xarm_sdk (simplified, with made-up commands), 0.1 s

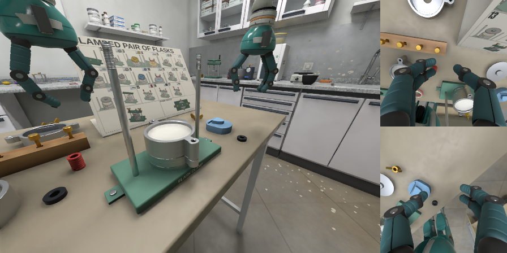R 435 -418 127, 1 0 -100, -51 -86 -1, 62, tips 0 -40 145, 12 39 146, -12 40 147. L 536 27 125, 0 0 -100, 34 -94 0, 33, tips 0 28 146, 12 -22 147, -12 -23 147. Base. Head -32 24. Camera 184 -48 175, 78 -48 -41, -52 -85 0
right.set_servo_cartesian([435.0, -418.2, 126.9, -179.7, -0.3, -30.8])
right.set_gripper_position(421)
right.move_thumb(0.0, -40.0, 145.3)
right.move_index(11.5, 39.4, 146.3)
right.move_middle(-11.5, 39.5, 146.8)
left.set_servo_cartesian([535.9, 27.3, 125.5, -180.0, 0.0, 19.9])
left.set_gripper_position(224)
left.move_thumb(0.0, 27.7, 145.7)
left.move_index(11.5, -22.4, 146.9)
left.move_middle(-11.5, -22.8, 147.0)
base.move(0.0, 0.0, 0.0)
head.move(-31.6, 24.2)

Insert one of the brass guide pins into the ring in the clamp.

right.set_servo_cartesian([435.0, -418.6, 126.8, -179.7, -0.3, -30.8])
right.set_gripper_position(426)
right.move_thumb(0.0, -40.3, 145.3)
right.move_index(11.5, 39.7, 146.3)
right.move_middle(-11.5, 39.9, 146.9)
left.set_servo_cartesian([546.0, 45.7, 107.5, -180.0, 0.0, 14.9])
left.set_gripper_position(137)
left.move_thumb(0.0, 18.7, 142.7)
left.move_index(11.5, -12.4, 143.9)
left.move_middle(-11.5, -12.8, 144.0)
